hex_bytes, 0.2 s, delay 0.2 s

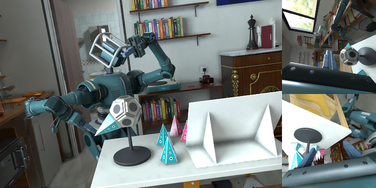R -295 362 1044, 52 76 39, -67 7 74, 89. L -84 38 1177, -64 33 -70, 23 94 24, 0. Base. Camera 512, -2 21 98, 99 12 0

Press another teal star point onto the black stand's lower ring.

60177B8CD815A79582310800800800800800800FED800800800
